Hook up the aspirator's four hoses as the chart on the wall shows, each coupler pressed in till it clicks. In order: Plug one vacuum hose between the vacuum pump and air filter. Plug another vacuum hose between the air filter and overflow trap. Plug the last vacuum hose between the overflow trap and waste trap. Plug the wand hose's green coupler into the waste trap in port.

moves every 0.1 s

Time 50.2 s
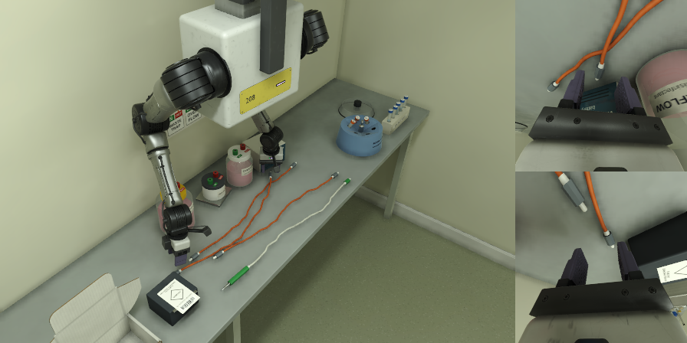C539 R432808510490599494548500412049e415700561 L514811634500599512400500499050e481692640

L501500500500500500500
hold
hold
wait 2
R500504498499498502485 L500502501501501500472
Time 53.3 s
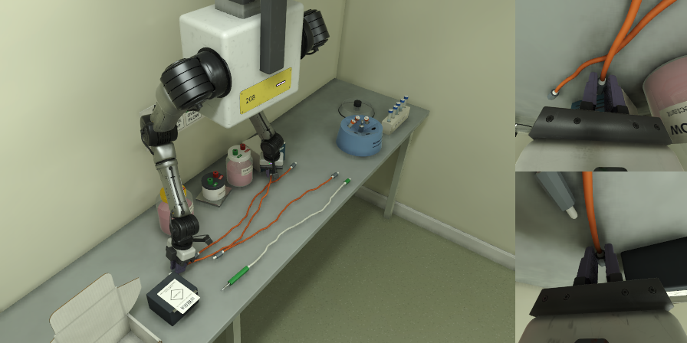C539 R432817505481597484567501426015e420707557 L516816634500599516400499507015e483696637

R507476497506491496500 L509476489495514504500e510482529
R509480497507490496500 L511480488494516504500e517485530
R509482497508489496500 L511482487494518504500e522488529
R509483498508489496500 L510483487494518505500e524489527
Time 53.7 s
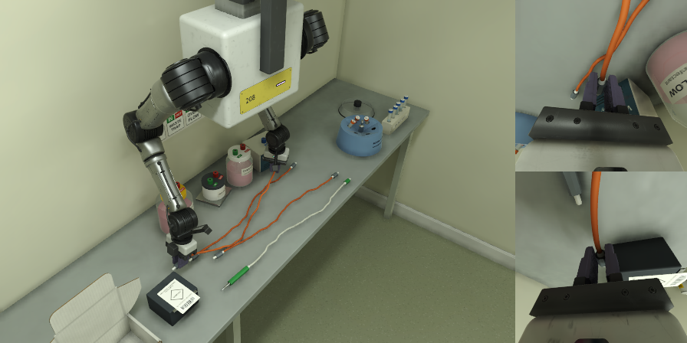C539 R436807504488599492577504437015e409702554 L520807629498600509405495531015e488690649

R508484498508489496500 L510484487494517505500e526491525
R509485497508489496500 L511485488494517505500
R509485497508489496500 L511486488494517505500
R509485498508489496500 L511485488494517505500
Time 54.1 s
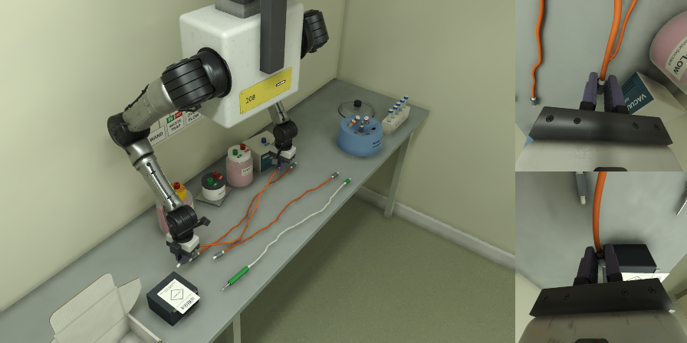C539 R439800503494600502587506451015e400700547 L524800624492600502417492555015e500686659

R509484499508489496500 L510485488493517505500
R508484498508489496500 L510485488493517505500
R509484499508489496500 L510484489494517506500
R509483500509489496500 L510483489494517506500
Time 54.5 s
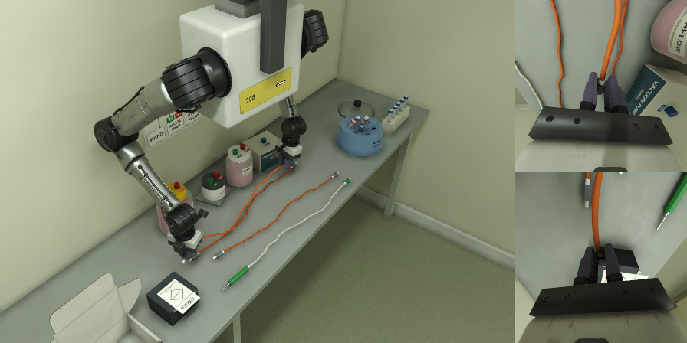C539 R443793503499599513594506467015e393699538 L529793619483599495434492575015e515683667

R510481502510489497500 L510481490494517507500
R510480503510489497500 L509480491494516508500
R512479504511490497500 L509479492493515508500e550490509
R512478507512490497500 L508478493493515509500
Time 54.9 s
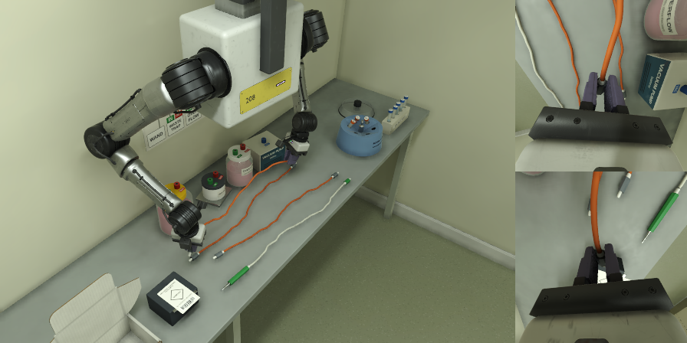C539 R448785504500596528599505484015e389699530 L533785615471595492455494589015e535679672

R513476509513490497500 L507476495494515511500
R513474511514490498500 L506475497495514512500
R513472514515490498500 L506473498495513513500
R514471517515491499500 L505471500495512514500e558479494
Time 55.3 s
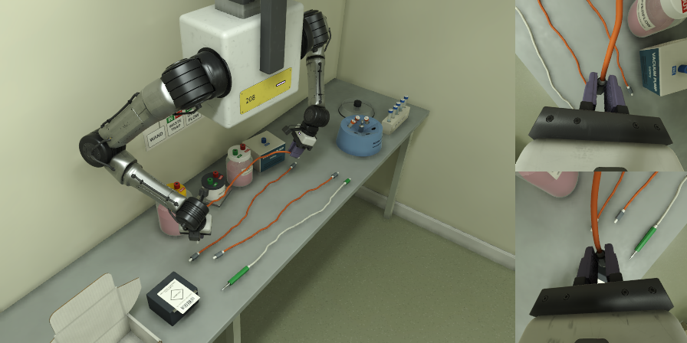C539 R453773509498588547600503500015e388700522 L535774613454588492476496597015e557673673

R515470521516491500500 L503469503495510515500e567475487
R516468525517492501500e507511487 L502468506496509517500e569473481
R516469530518492501500e505510477 L500469509498508518500e561474477
R514471534517492502500e504509468 L497471513499508517500e547477478
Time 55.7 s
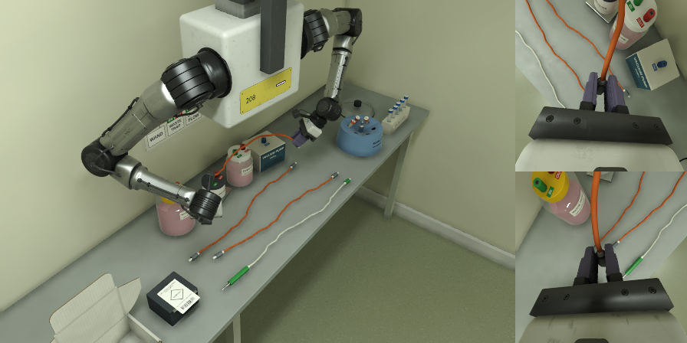C539 R460760520490575566599502513015e390704515 L536760615433574496491498600015e584662665

R512476541516492502500e506510467 L495476518499509516500e531483484
R511481549516492502500e510512476 L492481523499510515500e520490489
R509487554514493502500e514514487 L490486527500511514500e510495493
R507492555512493503500e515513501 L489492528501511512500e502501499
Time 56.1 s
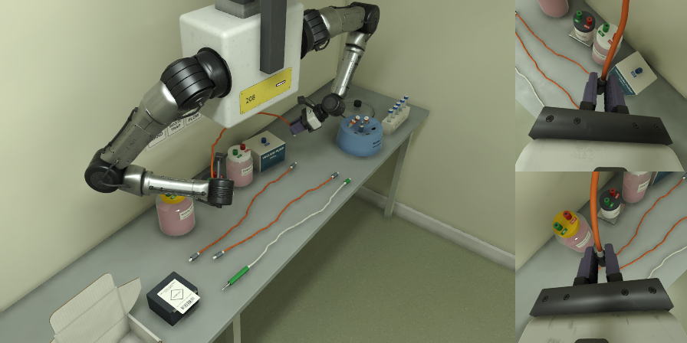C539 R464751540479558579597501526015e394709505 L533752625419558506506499600015e594656660

R504497555510494503500e516512516 L486497529501510510500
R503502556508494502500 L485502529501509508500
R502506556506495501500 L485505530501509506500
R501507555505495501500 L485507530501509505500
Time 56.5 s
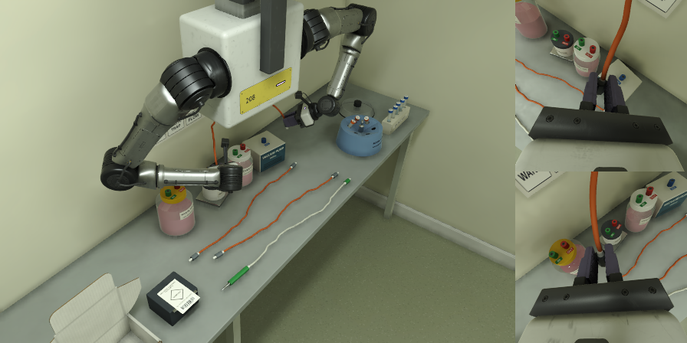C539 R465752563469547583594501535015e400714515 L527752637414547518520499598015e591659662

R500509553504495502500 L485509531501509505500
R500512553504495502500 L485511530502509505500
R499514552505495502500 L484513530502509504500
R498515550505495502500 L484515528501509504500
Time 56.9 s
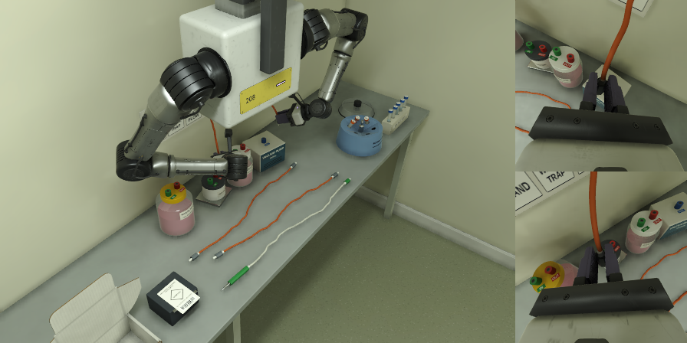C539 R465757587461540583591501542015e408716527 L520757651414540531533499594015e584665664

R498517544504496501500 L485516525501508504500
R498518537503497501500 L487516521501506504500
R497520530503497501500 L487517517502505504500
R496522526504497502500 L488519515502505504500
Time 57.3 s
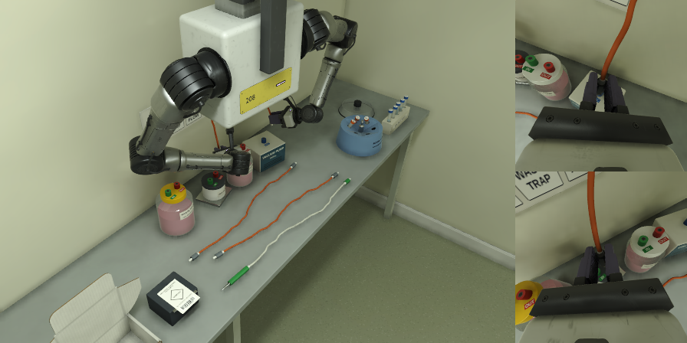C539 R464764604455534582588500548015e415717535 L514764660415534540542500591015e576673666

R494526520504497502500 L488523512501504503500
R493529516503498502500 L488525509501503503500
R493530512502499501500 L488526507502502503500
R493529510502499501500 L488525506502502503500
